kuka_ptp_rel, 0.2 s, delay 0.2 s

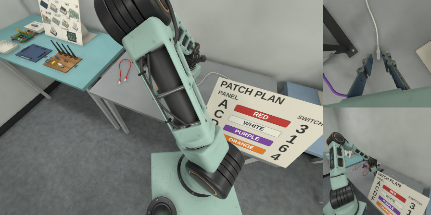R joints -45 42 -56 119 45 30 10, 499 -62 58, 18 -22 -96, -74 -67 1, 30. Torso joints 340. Base. Camera -12 132 641, 53 -3 -85, -6 -100 0

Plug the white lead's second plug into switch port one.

PTP_REL {A1 10.64, A2 -2.60, A3 8.62, A4 -2.26, A5 -4.11, A6 2.68, A7 -21.80}
